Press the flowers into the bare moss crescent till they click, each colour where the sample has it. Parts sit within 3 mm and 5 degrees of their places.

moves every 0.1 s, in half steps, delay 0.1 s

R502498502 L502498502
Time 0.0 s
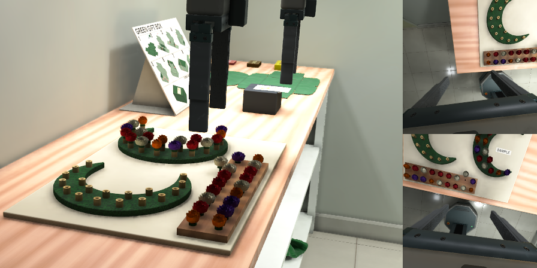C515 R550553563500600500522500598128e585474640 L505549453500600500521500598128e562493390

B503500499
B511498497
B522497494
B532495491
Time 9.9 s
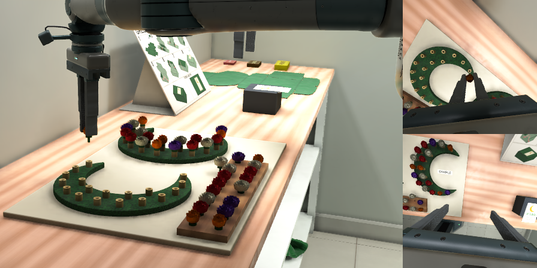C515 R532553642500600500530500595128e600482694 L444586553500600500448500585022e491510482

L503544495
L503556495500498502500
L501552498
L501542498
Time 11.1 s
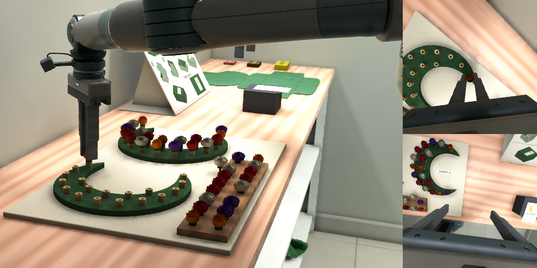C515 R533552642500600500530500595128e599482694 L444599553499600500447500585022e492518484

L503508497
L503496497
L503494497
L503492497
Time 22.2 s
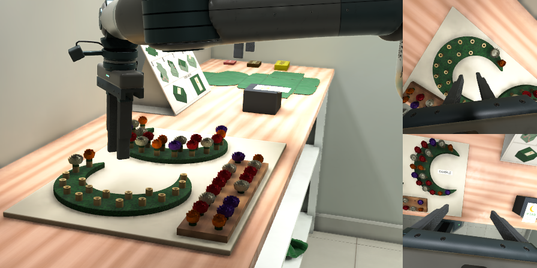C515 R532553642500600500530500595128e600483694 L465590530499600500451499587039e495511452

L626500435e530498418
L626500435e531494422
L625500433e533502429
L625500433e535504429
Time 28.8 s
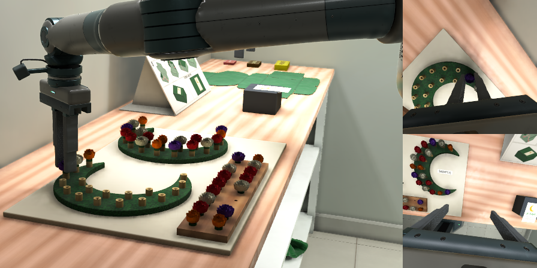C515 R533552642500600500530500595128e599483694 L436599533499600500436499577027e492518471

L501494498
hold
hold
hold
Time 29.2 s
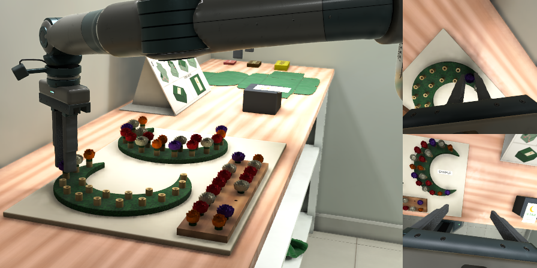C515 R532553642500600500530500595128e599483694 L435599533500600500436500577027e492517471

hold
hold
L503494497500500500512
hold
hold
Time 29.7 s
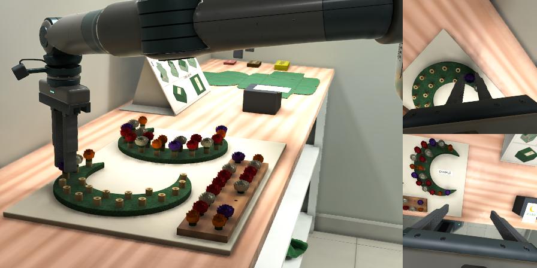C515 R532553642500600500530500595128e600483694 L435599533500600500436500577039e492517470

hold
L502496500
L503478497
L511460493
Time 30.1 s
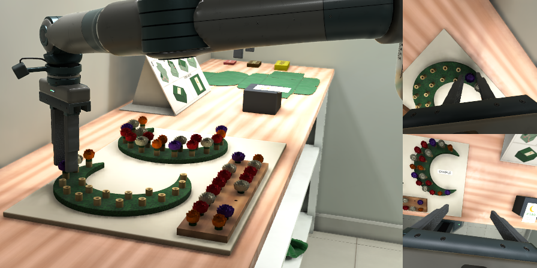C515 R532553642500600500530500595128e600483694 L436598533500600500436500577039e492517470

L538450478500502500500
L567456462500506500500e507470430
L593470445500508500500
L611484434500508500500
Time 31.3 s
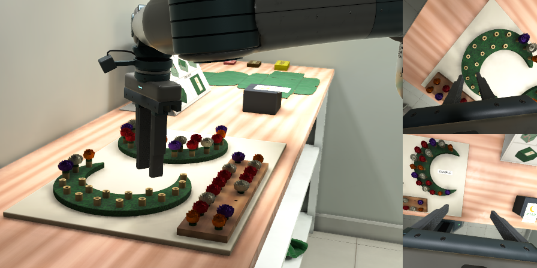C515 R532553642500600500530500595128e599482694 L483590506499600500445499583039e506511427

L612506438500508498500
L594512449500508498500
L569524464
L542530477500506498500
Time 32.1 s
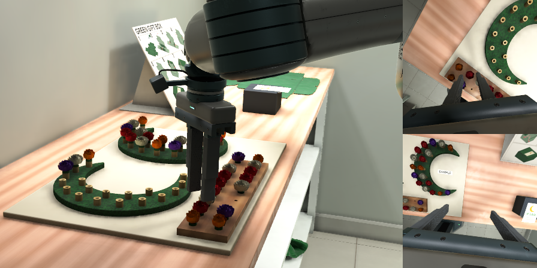C515 R532553642500600500530500595128e599483694 L504595494500600500450500587039e517512411

hold
L504500499
L502516500
L502534500
L502540500
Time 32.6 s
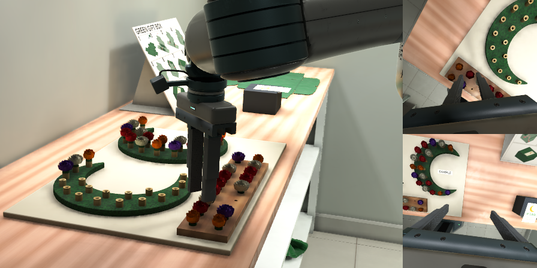C515 R532553642500600500530500595128e599483694 L505596494500600500450500587039e517513411

L502534500
L502520500
hold
L502502500
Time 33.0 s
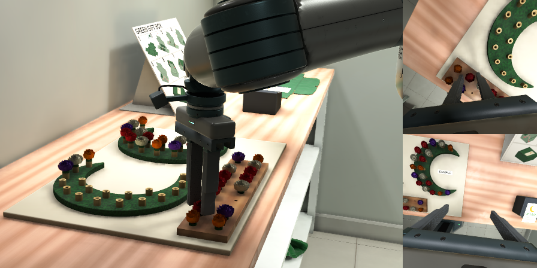C515 R532553642500600500530500595128e599483694 L504602494500600500451500587039e516516412

L502500500500500500461
hold
hold
hold
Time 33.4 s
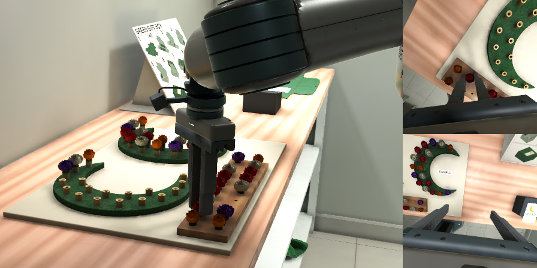C515 R532553642500600500530500595128e599483694 L504602494500600500451500587026e516516412

L502496500
L502482500
L502464500
L502446500
L499436502500498500500e497466497
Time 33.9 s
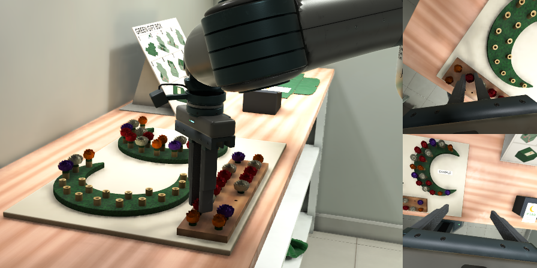C515 R532553642500600500530500595128e599483694 L504600494500600500451500587025e517515412

L478432510500492500500
L454436520500486500500
L422452534500480500500
L399470542500478500500
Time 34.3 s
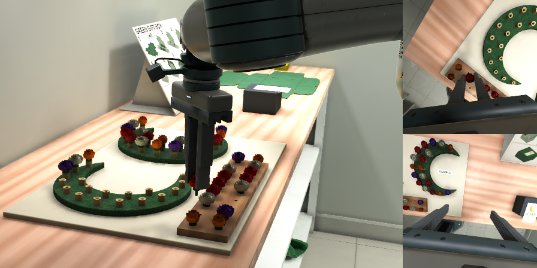C515 R532553642500600500530500595128e599483694 L501589495500600500447500585025e515509412

L385486550500476500500
L381494551500476502500e451494575
L383498551500476502500
L381498549500478502500
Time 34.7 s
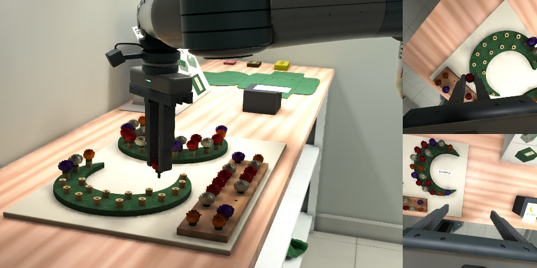C515 R532553642500600500530500595128e599483694 L482586503501600500436501577025e508508423

L381498549500478502500
L381498549501478504500
L381498549499478504500
L382500549499478504500
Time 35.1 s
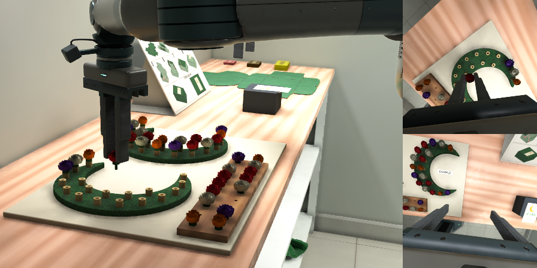C515 R532553642500600500530500595128e599483694 L462585512502600500426501567025e500508437

L394500544499478502500
L411500537500478502500
L433498528501480504500
L453498518501484504500
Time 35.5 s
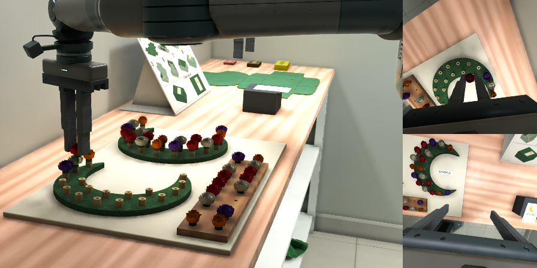C515 R532553642500600500530500595128e599483694 L443585520502600500418501557025e495509453

L473500509499490504500
hold
L500500498500498500500
hold
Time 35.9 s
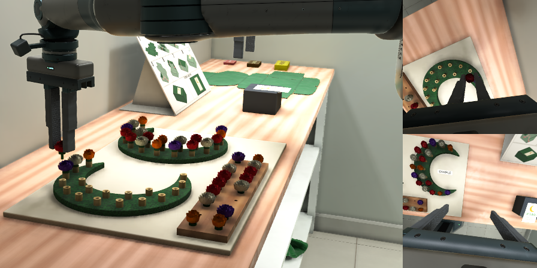C515 R532553642500600500530500595128e600483694 L436585523500600500414500551025e493510459

hold
L501522498
L501544498
L502558500
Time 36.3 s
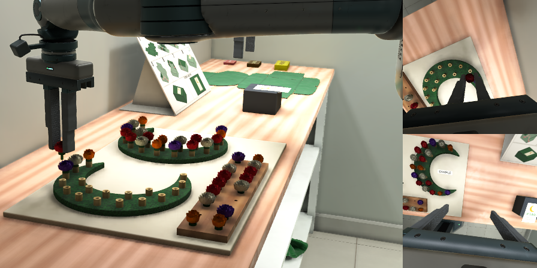C515 R532553642500600500530500595128e600483694 L436586523500600500414500550025e493510459

L502552500
L502544500500500502500
L501536498
L501532498
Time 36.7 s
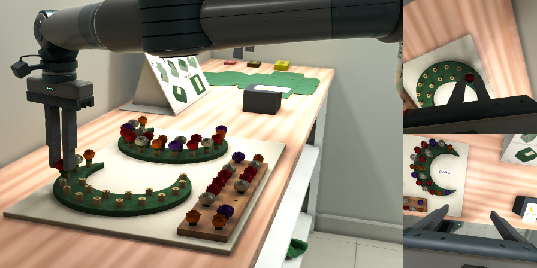C515 R532553642500600500530500595128e600483694 L436596523501600500414500551025e494515460

L503530497
L501520498
hold
L501508498
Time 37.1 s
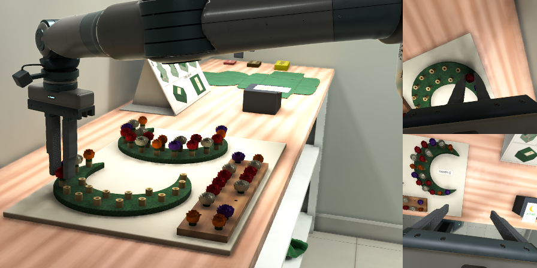C515 R533552642500600500530500595128e599483694 L436599523499600500414499550025e494517461

L501496498500500498500
L503494497
hold
hold
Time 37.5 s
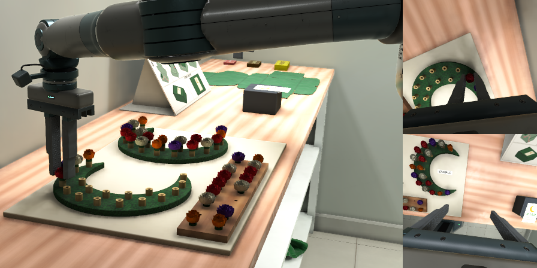C515 R532553642500600500530500595128e599483694 L436599523500600500414500550025e494517461

hold
hold
hold
L502494500500500500514
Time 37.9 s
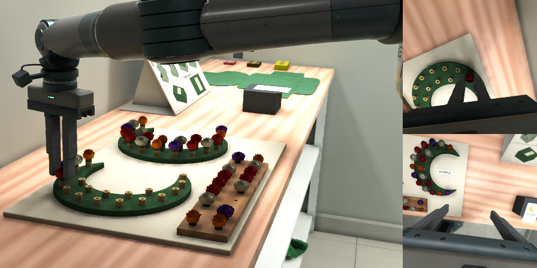C515 R532553642500600500530500595128e600483694 L436599523500600500414500550025e494517461

hold
hold
hold
L503496497
L505480497
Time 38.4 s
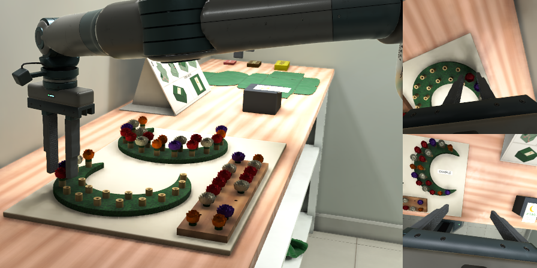C515 R532553642500600500530500595128e600483694 L436598523500600500414500550039e494517461

L511462495
L537452491500502500500e505470470
L566456483500504500500
L597468475500506500500
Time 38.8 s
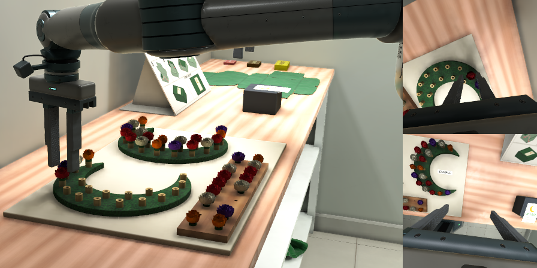C515 R532553642500600500530500595128e599483694 L438594522500600500414500551039e494514458

L614484469500508500500
L623494466500508498500
L628498467501508498500
L628500467501508498500
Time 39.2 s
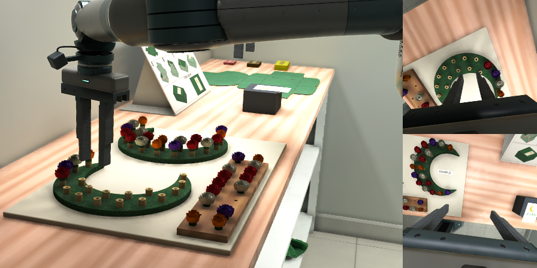C515 R532553642500600500530500595128e600482694 L455590518499600500416499554039e498511444

L630500467500508498500
L630500467500508498500e527496444
L630500467500508498500
L628500467499508496500
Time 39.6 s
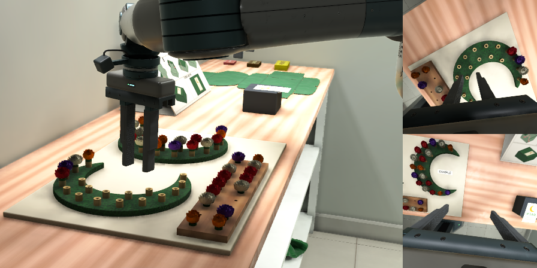C515 R532553642500600500530500595128e599482694 L477590512499600500419499558039e503511432

L626500468499508496500
L614506471500508498500
L599514475500508498500
L570524482500506498500
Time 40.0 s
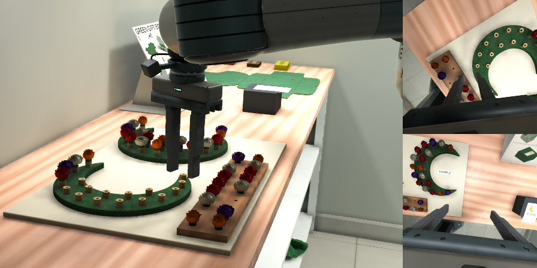C515 R532553642500600500530500595128e599483694 L498590507499600500421499562039e508511423

L543528489500506498500
L519522495
hold
hold
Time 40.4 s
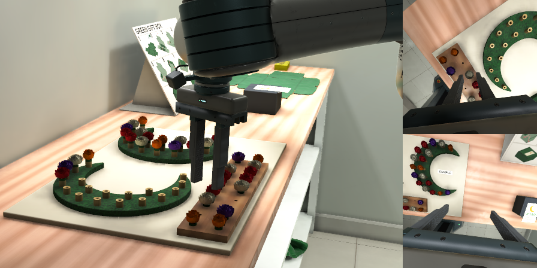C515 R532553642500600500530500595128e599483694 L507594505499600500424500564039e510514421

L502498500
hold
L502500500
L502516500
L502534500e499514502
L502540500e498516507
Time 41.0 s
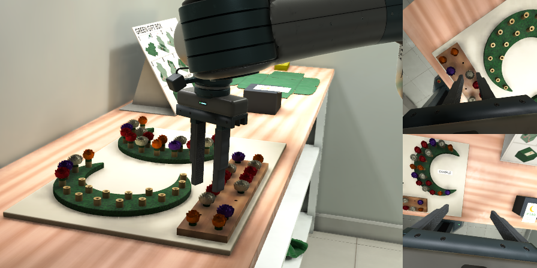C515 R532553642500600500530500595128e599483694 L507595505500600500424500565039e510515421

L502536500
hold
hold
L502500500
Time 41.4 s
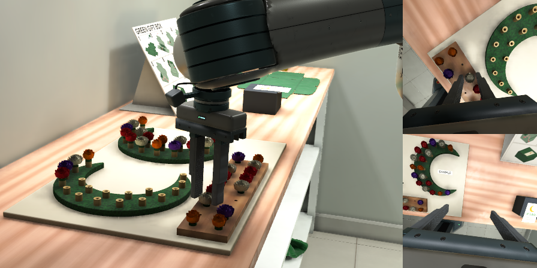C515 R532553642500600500530500595128e599483694 L507602504500600500424500565039e509517422

L502500500502500500461
hold
hold
hold
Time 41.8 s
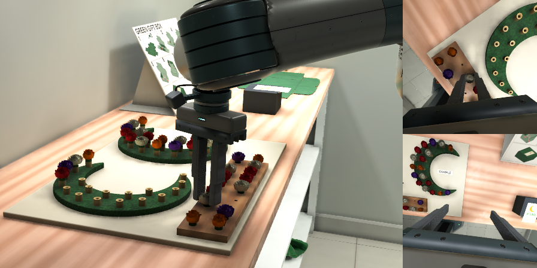C515 R532553642500600500530500595128e599483694 L507602505500600500424500565027e510517421

L502496500
L502482500
L502464500
L502446500
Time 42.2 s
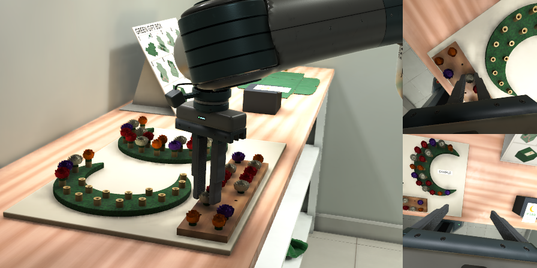C515 R532553642500600500530500595128e599483694 L507601505500600500424500565027e510517421

L498436500
L477432508
L449436517
L416452526e476468535
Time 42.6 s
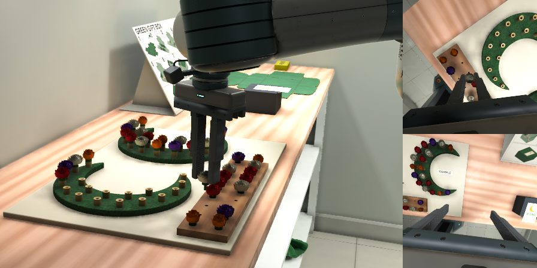C515 R532553642500600500530500595128e599483694 L505590505500600501424500565027e510512420

L392470536
L378486540
L372494541
L372498539
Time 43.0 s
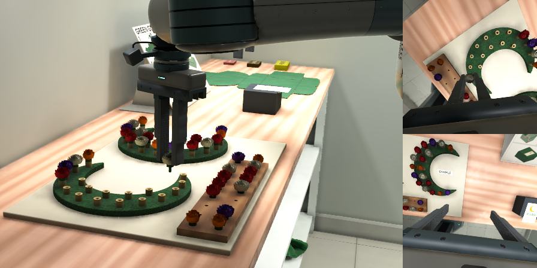C515 R532553642500600500530500595128e599483694 L487585511501600500424501565027e505508427

L372498539
L372498541
L374500541e465498589
L385500536
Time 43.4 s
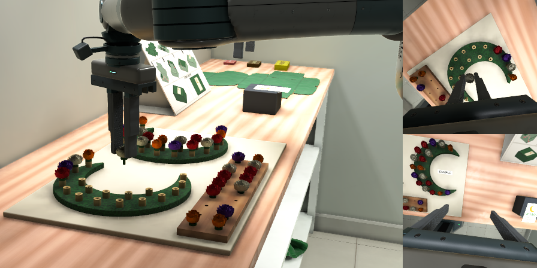C515 R532553642500600500530500595128e599483694 L464585519502600501424501565027e499509439

L402500529
L427500523
L450500515
L473500507
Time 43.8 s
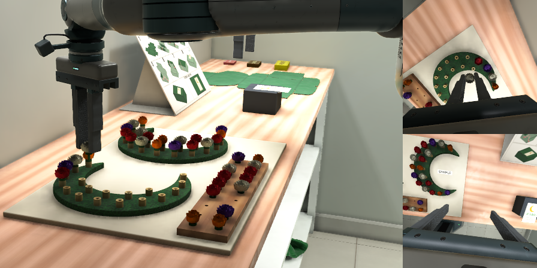C515 R532553642500600500530500595128e599482694 L448585524501600500424501565027e495508452

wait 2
L501498498
hold
L501502498
L502522500
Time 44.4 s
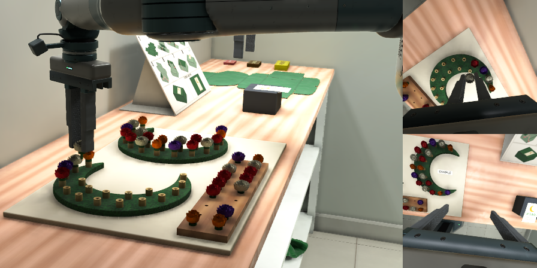C515 R532553642500600500530500595128e599482694 L445585525500600500424500565027e494508455

L502544500
L502556500
L501552498
L501542498
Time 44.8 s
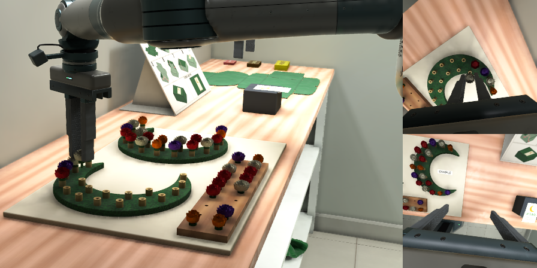C515 R532553642500600500530500595128e599482694 L445591525501600500424500565027e494512456

L502536500
L502532500
L504530499
L502522500
